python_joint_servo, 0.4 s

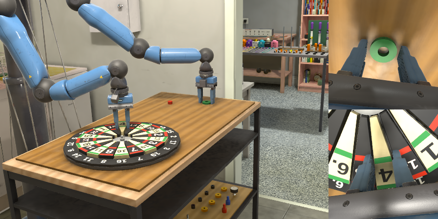R joints -20 16 96 0 -112 -105, 498 -63 56, 0 0 -100, -82 -58 0, 33. L joints 27 43 46 0 -88 -116, 605 482 23, 0 0 -100, 100 2 0, 53. Torso joints 750. Base. Camera 1438 -1265 569, -50 81 -29, 86 51 -5
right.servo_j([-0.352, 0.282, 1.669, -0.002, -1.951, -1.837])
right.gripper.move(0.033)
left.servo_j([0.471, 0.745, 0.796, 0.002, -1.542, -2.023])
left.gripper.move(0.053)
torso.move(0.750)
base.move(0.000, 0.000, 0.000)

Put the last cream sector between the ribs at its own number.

right.gripper.move(0.048)
left.servo_j([0.471, 0.744, 0.799, 0.002, -1.544, -2.023])
left.gripper.move(0.038)
